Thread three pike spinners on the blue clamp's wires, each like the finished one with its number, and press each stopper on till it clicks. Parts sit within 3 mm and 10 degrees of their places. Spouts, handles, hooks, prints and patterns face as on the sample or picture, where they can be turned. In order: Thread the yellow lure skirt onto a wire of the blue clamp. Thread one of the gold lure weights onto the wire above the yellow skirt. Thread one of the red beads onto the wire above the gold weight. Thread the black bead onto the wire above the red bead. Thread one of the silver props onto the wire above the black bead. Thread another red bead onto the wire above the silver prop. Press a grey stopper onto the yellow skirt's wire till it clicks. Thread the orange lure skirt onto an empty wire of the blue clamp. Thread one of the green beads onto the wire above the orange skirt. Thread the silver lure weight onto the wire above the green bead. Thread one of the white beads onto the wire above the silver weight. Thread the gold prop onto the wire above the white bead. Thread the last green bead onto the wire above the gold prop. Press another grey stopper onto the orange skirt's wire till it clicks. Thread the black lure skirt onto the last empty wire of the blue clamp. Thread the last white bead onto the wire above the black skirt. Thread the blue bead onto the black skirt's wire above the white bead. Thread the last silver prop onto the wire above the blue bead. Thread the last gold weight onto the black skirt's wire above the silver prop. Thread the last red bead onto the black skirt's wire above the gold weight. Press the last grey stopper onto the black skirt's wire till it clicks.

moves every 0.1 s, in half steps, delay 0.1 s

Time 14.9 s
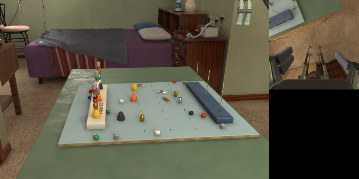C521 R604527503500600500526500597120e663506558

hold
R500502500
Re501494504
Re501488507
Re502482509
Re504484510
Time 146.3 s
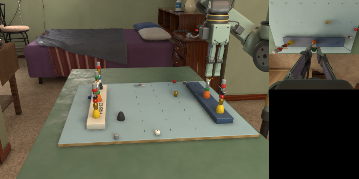C521 R561556441500600500490500600019e579510529

hold
hold
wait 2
R499482498500500500503e506488498
R495464497
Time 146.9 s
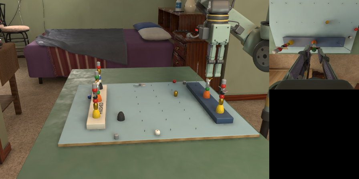C521 R561556441500600500490500600024e579510529

R481458484
R463466469e456492467
R439480455e428502451
R425492441
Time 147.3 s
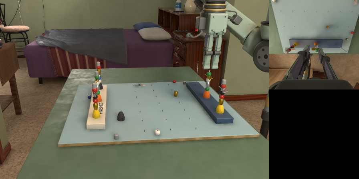C521 R555548437500600500490500600027e575506525

R418504436
R415510433e421518431
R415516433e423530432
R415522433
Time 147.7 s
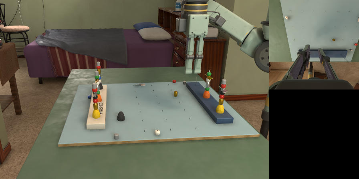C521 R538549424501600500490500600027e559507511

R418524436
R419524438
R417528435
R417530435
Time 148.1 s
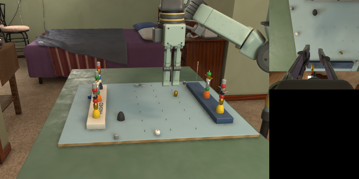C521 R521553410501600501490500600027e547510496

R419532438
R421534439
R419538438
R424540439
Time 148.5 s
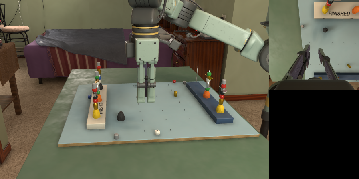C521 R504560397501600500490500600027e539515480

R430540447
R438540453
R456534467
R475526480
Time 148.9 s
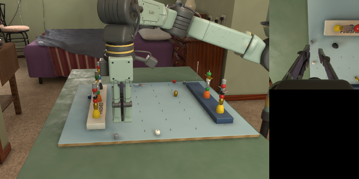C521 R491568386501600500490500600027e534520465

R488516492
R495510497
hold
hold
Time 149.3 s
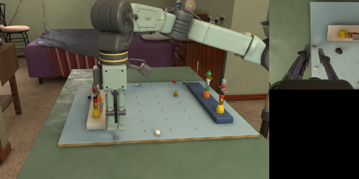C521 R488571384500600500490500600027e533523462

hold
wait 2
R500518500
R499534498
R497536500
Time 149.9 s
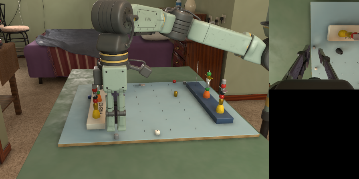C521 R488572384500600500490500600027e533523462

R500526500
R501518502
R500512500
hold
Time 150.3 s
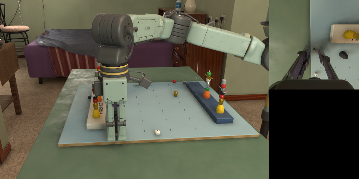C521 R488579384500600500490500600027e532526463

hold
R500500500500500500473
hold
R500502500
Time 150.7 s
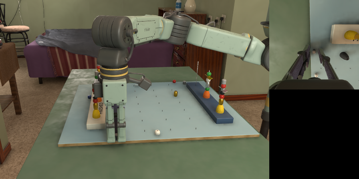C521 R488579384500600500490500600025e532527463

hold
hold
hold
hold
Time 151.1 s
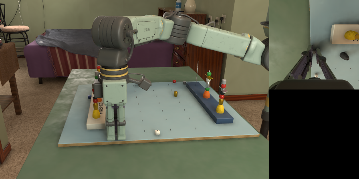C521 R488580384500600500490500600010e532527463

hold
hold
hold
R501488502
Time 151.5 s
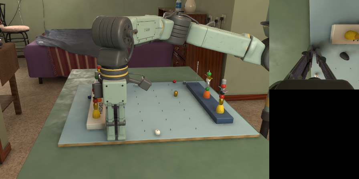C521 R488580384500600500490500600009e532527463

R507474505
R524460519
R544454536
R560452551
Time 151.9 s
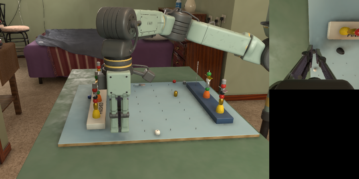C521 R491574387500600500490500600009e533524465

R571452558
R575458559
R578460562e534466576
R576462561
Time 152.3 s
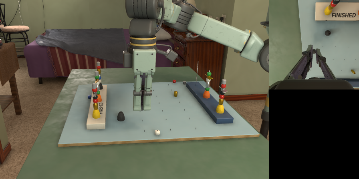C521 R506564399499600500490500600009e538518480

R579464564
R580466565
R579468564
R579470564
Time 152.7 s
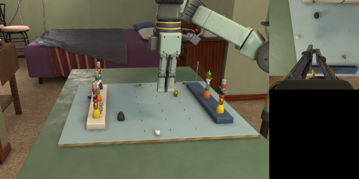C521 R522557412499600500490500600009e546512496

R581472562
R579472564
R580474565
R580478565
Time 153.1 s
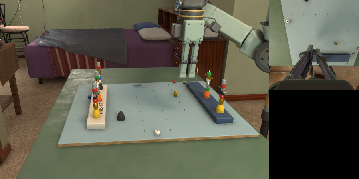C521 R539551425499600500490500600009e556510510

R579482564e557504559
R571486558e553506552
R558494545e545508543
R540502531e528512529
